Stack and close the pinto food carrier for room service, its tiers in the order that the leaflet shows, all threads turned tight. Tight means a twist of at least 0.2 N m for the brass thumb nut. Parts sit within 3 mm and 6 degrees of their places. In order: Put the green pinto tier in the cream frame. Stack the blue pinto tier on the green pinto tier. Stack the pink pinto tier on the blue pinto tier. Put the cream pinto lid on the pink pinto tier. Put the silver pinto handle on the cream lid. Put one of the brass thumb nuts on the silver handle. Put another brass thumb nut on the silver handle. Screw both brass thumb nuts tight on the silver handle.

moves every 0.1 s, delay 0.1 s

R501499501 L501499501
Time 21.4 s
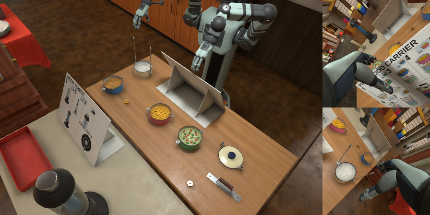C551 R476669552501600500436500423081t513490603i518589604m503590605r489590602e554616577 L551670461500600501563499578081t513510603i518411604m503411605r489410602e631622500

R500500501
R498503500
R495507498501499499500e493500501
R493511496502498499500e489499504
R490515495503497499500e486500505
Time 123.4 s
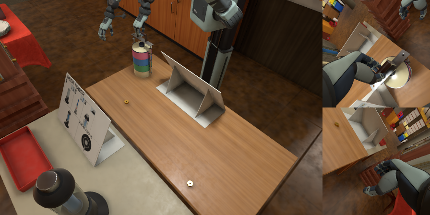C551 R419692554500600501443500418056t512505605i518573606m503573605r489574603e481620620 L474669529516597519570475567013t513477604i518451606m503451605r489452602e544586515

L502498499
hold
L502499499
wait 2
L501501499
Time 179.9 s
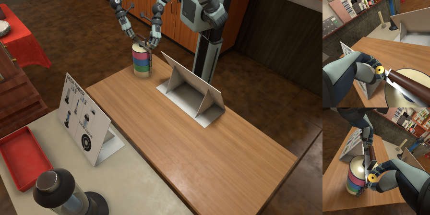C551 R461682543537593507520500402019t513521605i520552605m506552605r492534555e473620624 L488682517464592487467501594017t512477604i520447606m505447605r492466552e541594538

R501499501500514501500t501510497 L502500499500514500500
R501499502500526500500t501509498r500500498 L502500498500527500500r500500498
R501499503500540500500r500500498 L502500497500540500500
R501499504500549500500r500500498 L501500497501548500500r500499498
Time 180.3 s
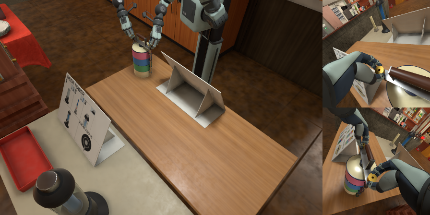C551 R460682543537593496490500400018t512522604i520552605m506552605r492534552e474615634 L488682517462592498496501600016t513476604i521448605m504447605r492466550e550590529

R502498504500548500500t502511497i499494498r500500498 L501500497501547500500
R502499503500543500500t502512497i499493498m499493497r500500498 L500500498501543501500
R502499503500541500500t502513497i499492498r500501498e512485490 L499500499500542501500i498508498r500499499
R502498503500543500500t502510497i499493498m499494497 L499499499500544501500
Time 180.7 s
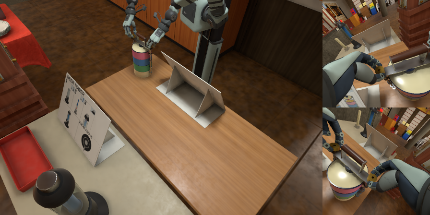C551 R460682544526593473428500431017t513522604i520553605m505552605r492534549e479607637 L488682517469592523560500580016t514476604i521448605m504447605r492465548e569596502

R503499503500544500500t501509498i499494498m500495498r500501499 L498499499500545501500
R503499503500547500500t501508498m500496499r500501499 L497499500500548501500
R503499503499548500500t501510498 L497499500500549501500
R503499502499541500500t502512497i498493498m500495498r500501499 L498499501499541501500e493518488
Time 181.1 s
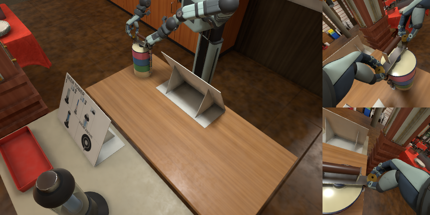C551 R460682544502593463400500493018t512522604i521552605m505552605r492535548e491600617 L487682517491592538597500522016t513476604i521448606m504447605r492464548e579610487

R502499503499531499500t502513497m500494498 L498499501499530501500
R501499503499517499500 L499499502500516500500
R501499502500506500500t502511497i499494498m500496498 L500499502500505500500t499485496m501506498r500499499
Rt502510497i499495498m500497498
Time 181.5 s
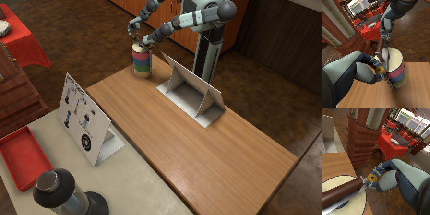C551 R461682545488593464405500530017t512521604i520552605m505551605r492536547e496601607 L487682516504592539599502485016t514476604i521448606m504447605r492464547e576613486

Rt502510498
Rt502509498
Rm500497499
R500499503 L500499503
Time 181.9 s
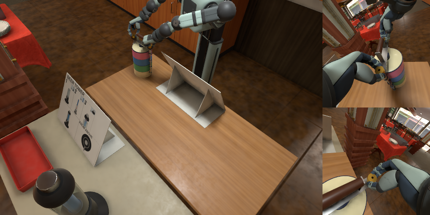C551 R461682545488593465405500531018t512521604i520552605m505551605r492536547e496601607 L487682516504592539599502485016t513477604i521448606m505447605r491464547e576613486

R499499504 L499499503
hold
Rt502511498
Rt502513497m500496499
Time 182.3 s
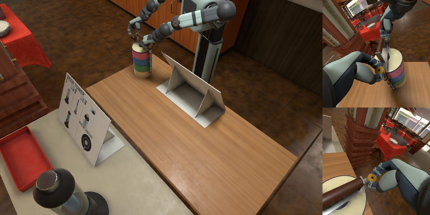C551 R461682545488593464405500530018t513521604i520552605m505551605r492536547e496601607 L487682517504592539599502485016t513477604i521449606m505447605r491464547e576612486

Rt502514496i499493498m499496498
Rt501507498i499497499m500498499 Lt500492498i499504499m500503499
Rt500499500i499500500m500501500 L500500503500501500500t500501500i500501500m500501500
R500498502500501500500i500501500 Li500499500m500499500
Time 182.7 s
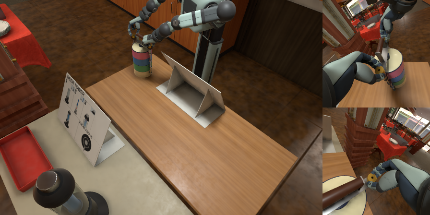C551 R460682545488593464405500530018t513521604i520552605m505551605r492536547e496601607 L487682517504592539599501485017t513477605i521448606m505447605r491464547e575613486

L501499502500501500500
Rt500500499i500501500m500502500 Lt501500500i500498500m500498500
Rt500499500i500502500m500502500 Li500498500
R501500501500499500500t500496500i500506500m500506500 L500499500499499500500t500504500i500495500m500495500
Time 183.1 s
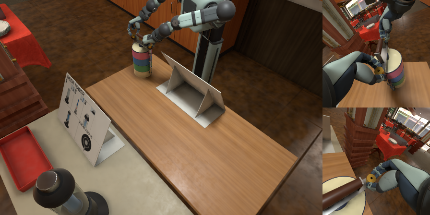C551 R460682545488593465405500531022t513518604i520553605m505552605r492536547e496601607 L487682517505592539599501484020t513479605i521447606m505445605r491464547e575613486

R502500500500498500500t500495500i500507500m500508500r500499504 L501499499499497500500t500506500i500491500m500493500r500501504
R501499500500492500500t500498500i500506500m500507500r500497505 L502499500500491500500i499492500
R501499500500481500500t500501500r500498506 L502500500500482500500t500502500m500497500r500501504
R499499501500469500500r500499505 L503500502500470500500t500499500i499499500r500501504
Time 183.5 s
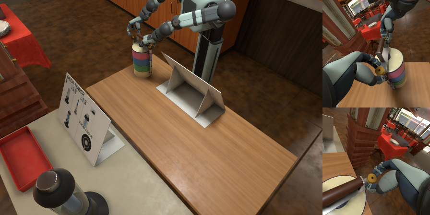C551 R461682544492593464402500522033t513515604i520560605m505560605r492534551e494600612 L487682516501592539600501494033t513484605i520439606m506439605r492465550e578612486

R497499502500458500500t500502500e466506552 L503499504500458500500r500501504
R497499502499453500500r500500502 L503499504500453499500r500501504e489479517
R497499502499454500500 L502500504499455499500e474481519
R497499500500457500500 L502500503499457499500e461478530
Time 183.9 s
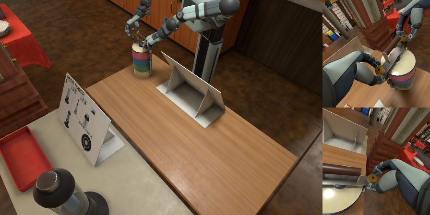C551 R461682544515593466408500461032t513517604i520561605m505561605r492534555e481605634 L488682517479592533585500553032t513483605i520438606m506438605r492466555e574604492

R498500498500458500500 L502500501499457500500
R499500498499458500500 L502500502499458500500
R499499499499456500500 L502499504499457500500
R499499499500452500500 L502499504499451500500
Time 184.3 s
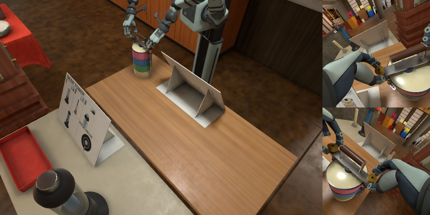C551 R460682544533593481450500413032t513517604i520561605m505561605r492534555e475613639 L488682517464592513537501593032t513483605i520438606m506438605r492466556e555593516

R500500497500452500500 L501500504499451500500e456500567
R501500497500461500500 L500500503499460500500e469505555
R503500498500472500500 L501499502499472500500e480507537
R504499499500486500500 L503499502500486500500
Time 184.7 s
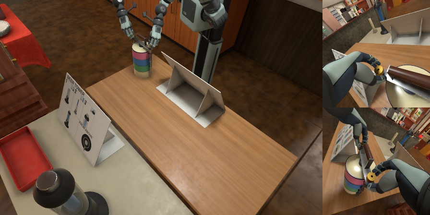C551 R460682544537593504513500401032t513517604i520561605m505561605r492534555e473620626 L487682517463592487473502596032t513483605i520438606m506438605r492466556e541594539

hold
hold
L501500500
hold
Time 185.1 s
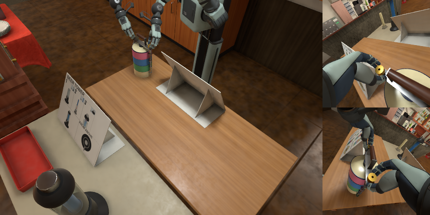C551 R460682544537593507520500402032t513517604i520561605m505561605r492534555e473620625 L488681518464592485466502594032t513483605i520438606m506438605r492466556e541594540

hold
R502500499 L501500499
R502500499 L501500498
R502500499 L502500498
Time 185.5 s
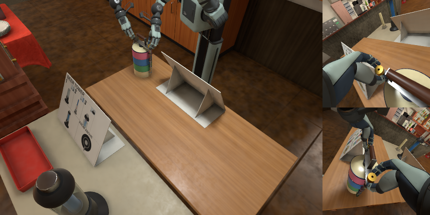C551 R460682543537593507520500402032t513517604i520561605m505561605r492534555e473620625 L487682517465592485466502594032t513483605i520438606m506438605r492466556e541595540

hold
hold
hold
Rt500503500i500498500m500498500 L502499501501500500500t500496500i500505500m500503500
R502499501500500501500t500505500i500496500m500496500 L502499501502500501500t500494500i500507500m500505500
